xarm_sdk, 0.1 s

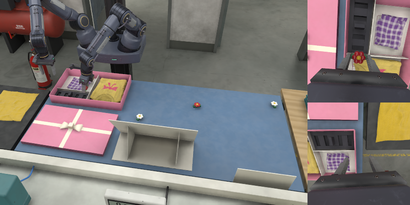R 478 -275 168, 1 0 -100, 8 -100 0, 63. L 515 -33 110, 0 -22 -97, -100 0 0, 49. Base. Camera 1728 592 1213, -72 -12 -69, -16 99 0
right.set_servo_cartesian([478.3, -274.8, 168.1, 180.0, -0.4, 4.5])
right.set_gripper_position(490)
left.set_servo_cartesian([515.4, -32.9, 109.8, -180.0, -12.9, -90.0])
left.set_gripper_position(380)
base.move(0.0, 0.0, 0.0)

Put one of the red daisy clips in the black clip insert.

right.set_servo_cartesian([471.0, -300.2, 171.1, 180.1, -0.3, 5.1])
right.set_gripper_position(501)
left.set_servo_cartesian([516.7, -51.9, 91.0, -179.8, -13.0, -90.0])
left.set_gripper_position(344)
